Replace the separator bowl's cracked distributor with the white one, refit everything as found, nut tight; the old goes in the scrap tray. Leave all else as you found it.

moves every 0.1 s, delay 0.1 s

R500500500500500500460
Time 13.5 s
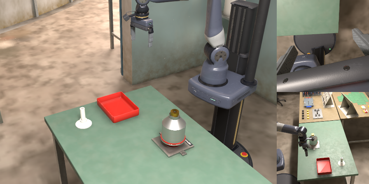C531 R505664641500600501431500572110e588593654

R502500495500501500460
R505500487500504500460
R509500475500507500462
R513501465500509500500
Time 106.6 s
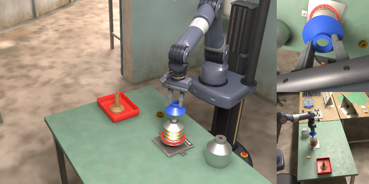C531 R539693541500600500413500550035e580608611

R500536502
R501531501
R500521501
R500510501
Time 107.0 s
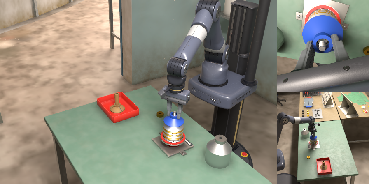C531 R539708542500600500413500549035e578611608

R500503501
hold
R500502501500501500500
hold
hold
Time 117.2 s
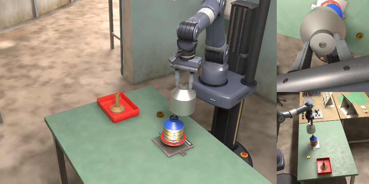C531 R545667539500600500411500546044e584605614

R487523509
R495534504500501501500
R499540502
R501540501
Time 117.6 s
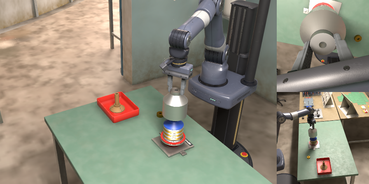C531 R539679541500600500413500550044e582606615

R501538501
R501536501
R500529502
R500520502
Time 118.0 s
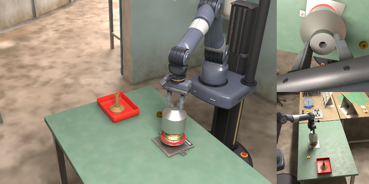C531 R540697541500600500413500550044e580608611

R500510502
hold
hold
hold
hold
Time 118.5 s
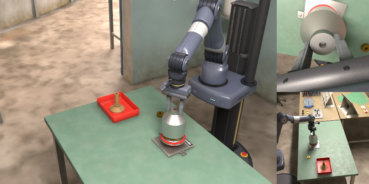C531 R539701542500600500413500550044e579609610

R501505501
R501512501
R500513501
R500511501
hold
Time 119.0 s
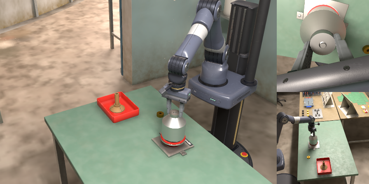C531 R540705541500600500413500550044e578611608

R500501501500500500517
hold
hold
hold
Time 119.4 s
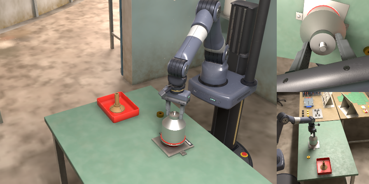C531 R540707541500600500413500550054e578611608

hold
hold
R500491502
R500483503499499500486
R499483508499495500500
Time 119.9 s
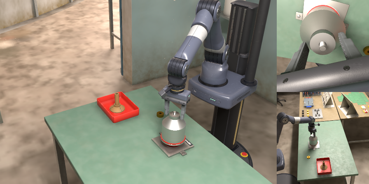C531 R540706541500600500413500550061e578611608

R498487516500490500500
R495496526500486500500
R493506536500483500500
R492515542500481500500
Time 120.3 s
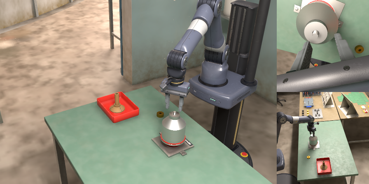C531 R538701548500600500407500537047e579607614

R491520544500479500500
R491523544501478500500
R492525543501479501500
R492527542500479501500
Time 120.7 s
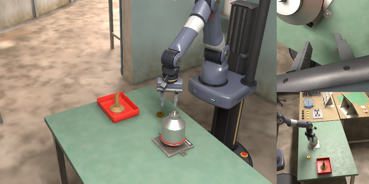C531 R535709566500600500400500507047e578603622

R492529540500479500500
R492531539500479500500
R493530537500480500500
R494526532501483501500
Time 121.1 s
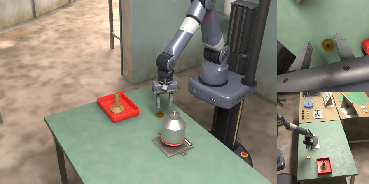C531 R531722584500600499403500476047e574603626

R495523527501486501500
R497517519500489500500
R498511512500493500500
R499505506
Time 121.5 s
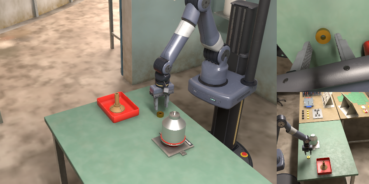C531 R529732595500600500411500455047e568605627

hold
R500499501500500500500
hold
hold
hold
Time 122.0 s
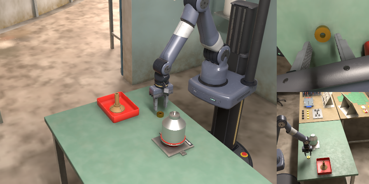C531 R529734596500600500412500453047e567606627

hold
R501500500
hold
hold
R500500500
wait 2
R500505501
R500511501
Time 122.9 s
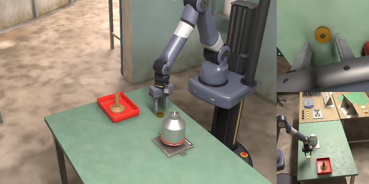C531 R529734596500600500412500453047e567606627

R500516501
R500518500
R501516500
R501512500
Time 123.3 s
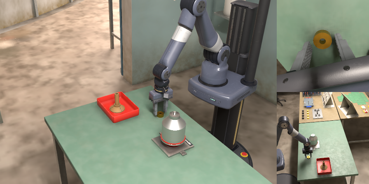C531 R529741596500600500412500453047e564609624

R500506501
R500502501
hold
R500499501500500500460
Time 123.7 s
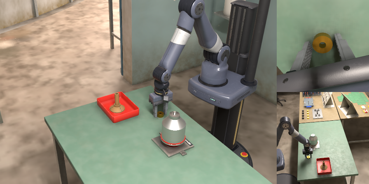C531 R529744596500600500412500453047e561611622

R500499501500500500460
R500499500500500500460
R501500500500500500466
hold
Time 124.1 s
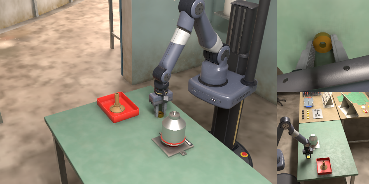C531 R529744596500600500412500453033e562611622

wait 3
R500490499500496500500
R501480496500491500500
R503470487500481500500
R505464478500472500500
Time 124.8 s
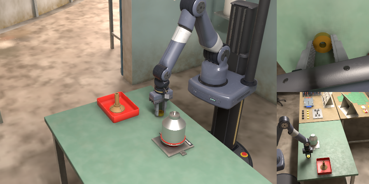C531 R529740595500600500415500447033e564609623

R506461471499466500500
R507461468499463500500
R507462465500463500500
R507464465500464500500
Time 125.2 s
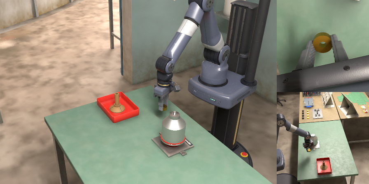C531 R531724583500600500450500414033e573604625

R507464463499463500500
R508465462499463500500
R508467461500464500500
R508468459500463500500
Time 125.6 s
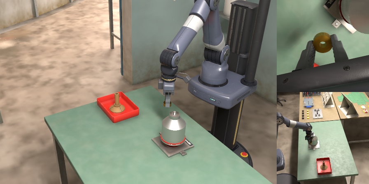C531 R534708567500600500502500400033e579603623

R508471459499464500500
R508475460499466500500
R507486466500472500500
R506498474500479500500
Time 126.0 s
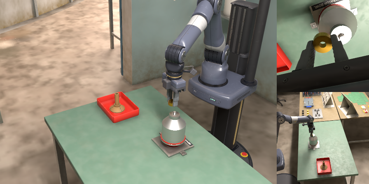C531 R538696549500600500554500416033e580605616

R503508486499486500500
R501512495499492500500
R500508500
R500502501500499500500
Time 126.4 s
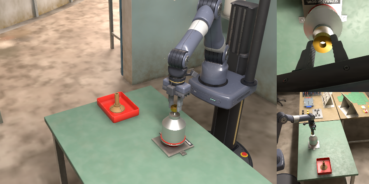C531 R539698541500600500572500430033e579609610

hold
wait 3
R501499502
hold
R500499502
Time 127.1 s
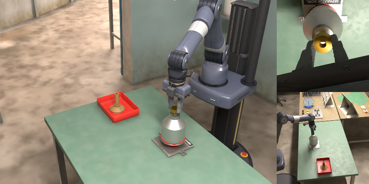C531 R540699541500600500572500431033e579609610

hold
hold
R500500501
R500501501
R501503501
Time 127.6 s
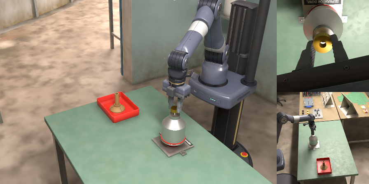C531 R539699542500600500572500431033e579609610

R501505501
R500503501
hold
hold
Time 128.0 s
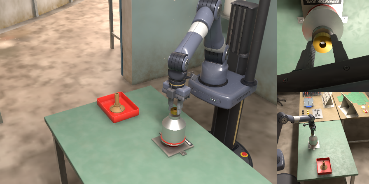C531 R540701541500600500572500431033e579610610

R500500502
R500501502500501500500
R500500502500506500500
R500500502500515500500
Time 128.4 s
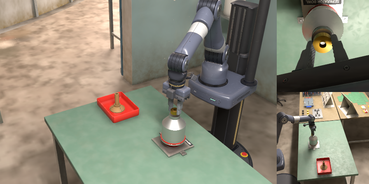C531 R539701541500600500572500431033e579610610

R501500502500533500500
R501500502500550500500
R501500502500557499500
R501500502500557499500
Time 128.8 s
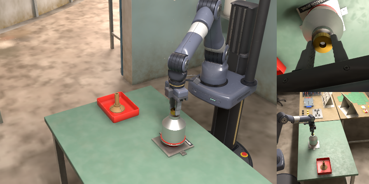C531 R539701541500600500533500406033e579610610

R501500502500558499500
R501500502500559499500
R501500502500558499500
R501500502500559499500
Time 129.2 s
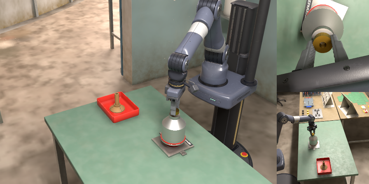C531 R539701541500600500450500414033e579610610

R500500502500559499500
R500500502499558499500
R500500502499558499500
R500500502499558499500
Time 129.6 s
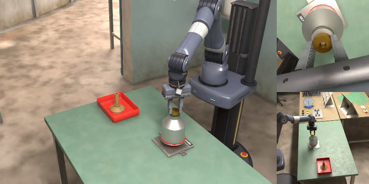C531 R540701541499600500401499484033e579610610

R500500502500558499500
R500500502500558499500
R500500502499558499500
R500500502499558499500
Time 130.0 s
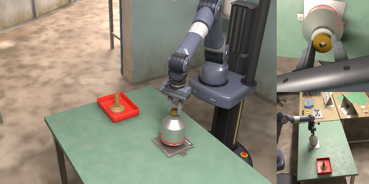C531 R540701541499600500424499565033e579610610

R500500502499558499500
R500500502499558499500
R500500502499558499500
R500500502499559499500
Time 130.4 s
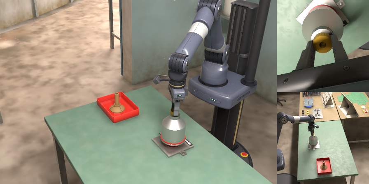C531 R540702541499600501501499600033e579610609

R500500502499558499500
R500500502499559499500
R500500502499558500500
R500500502499558500500
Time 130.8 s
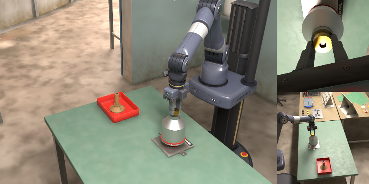C531 R540702541500600500578500563033e579610609

R500500502499559499500
R500500502500555499500
R500500502500533500500
R500500502500513500500
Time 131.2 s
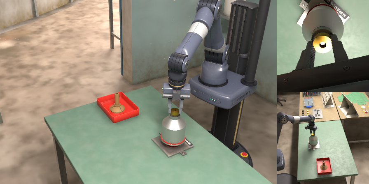C531 R540702541500600500599500483033e579610609

hold
hold
R500499501500500500500
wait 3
R500499502500493500510
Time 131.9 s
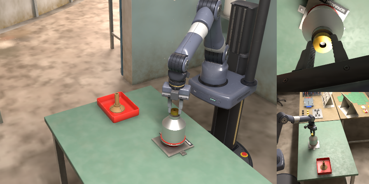C531 R540702541500600500596500472033e579610609

R500500502500484500500
R500500502500466500500
R501500501500450500500
R501499501500442500500
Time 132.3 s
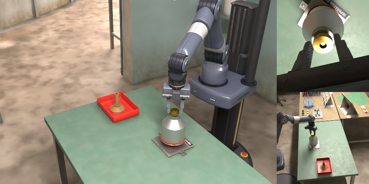C531 R539702542500600500600500498043e579610610

R500499501500441500500
R500499501499440500500
R500499501499441500500
R500499502500440501500
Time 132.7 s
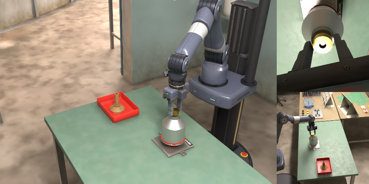C531 R540702541500600500565500576043e579610610

R500499502500440501500
R500499501500440500500
R500499501500441500500
R500500501500441500500
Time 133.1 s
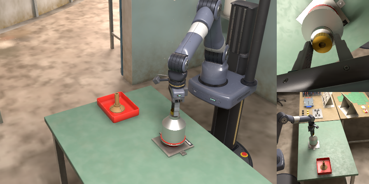C531 R540702542500600500480500598043e579610610

R500499501500441500500
R500499501500440501500
R500499501499439501500
R501499501499440500500
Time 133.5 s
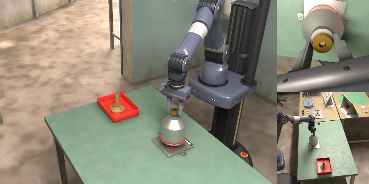C531 R539702542500600500411500546043e579610610

R500499501500440500500
R500500501500440501500
R500500501500439501500
R500499502500440500500
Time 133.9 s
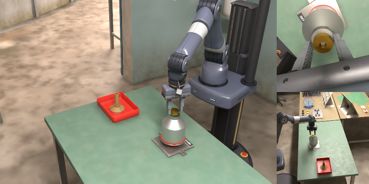C531 R540702541500600500408500460043e579610610

R500499502500440500500
R500499501500440501500
R500499501499440501500
R500499501499439500500
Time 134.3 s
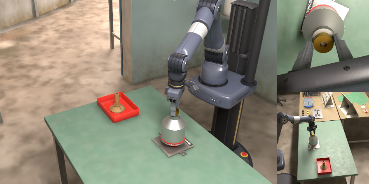C531 R540702542500600500474500403043e579610610

R500499501500446500460
R500499501500472501460
R500499501500503500461
R500499502500531500500
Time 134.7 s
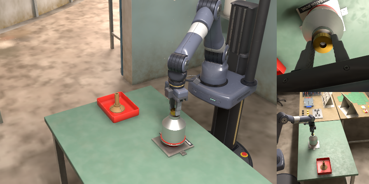C531 R540702541500600500543500410034e579610610

R500499502500550500500
R500499502500558500500
R500499502500561499500
R500499502500561499500
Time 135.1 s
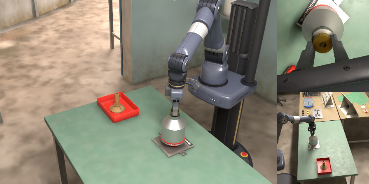C531 R540702541500600500482500402034e579610610

R500500502500560499500
R501500502500559500500
R501500501500560500500
R501500501500560499500
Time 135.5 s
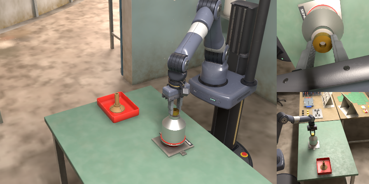C531 R539702542500600500411500454033e579610610

R500500501500560499500
R500500501500560499500
R500500501500560499500
R500500501500559499500
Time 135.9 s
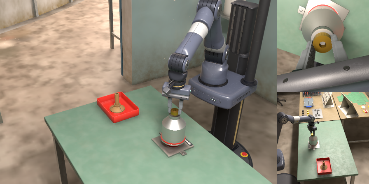C531 R540702542499600500409499541033e579610610

R500500501499560499500
R500500501499560499500
R500500501499560499500
R500500502499560499500
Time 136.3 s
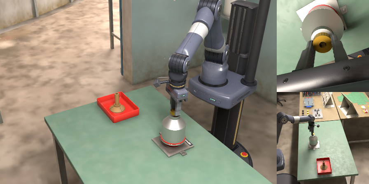C531 R540702541499600501475499597033e579610609

R500500502499560499500
R500500502499559499500
R500500502499560499500
R500500502499560499500
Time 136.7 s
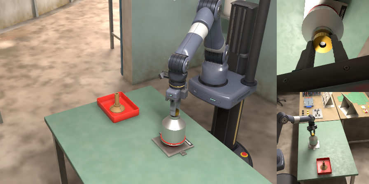C531 R540702541500600501560500580033e579610609

R500500502499560500500
R500500502499559500500
R500500502499556499500
R500500503500535500500
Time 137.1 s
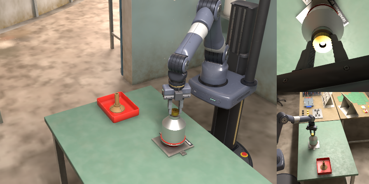C531 R540702541500600500600500503033e579610609

hold
R500500502500502500500
hold
hold
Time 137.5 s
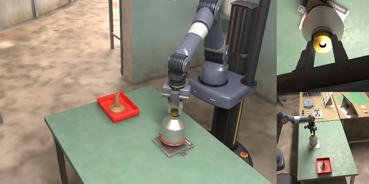C531 R539702541500600500596500472033e579610609

R501500503500493500510
R501500503500484500500
R500500502500466500500
R500499501499449500500
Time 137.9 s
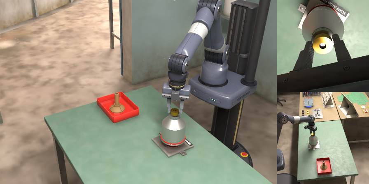C531 R540702542500600500598500483043e579610609

R500499501499441500500
R500498501500441500500
R500499501500440501500
R500499501500441501500
